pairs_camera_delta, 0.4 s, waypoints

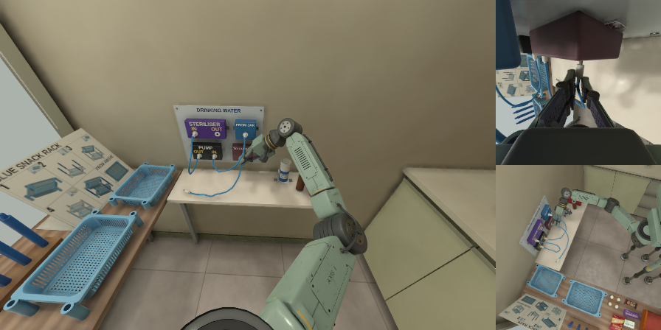R -20 -18 745, -70 44 57, 71 56 43, 9. Base. Head -16 38. Camera 564, 0 -79 -61

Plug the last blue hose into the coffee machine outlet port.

position x=+5 y=-13 z=+19 rotation rx=+2.8 ry=+2.7 rz=+2.1 grip=-9 | base forward=+0 left=+0 turn_left=+0.0
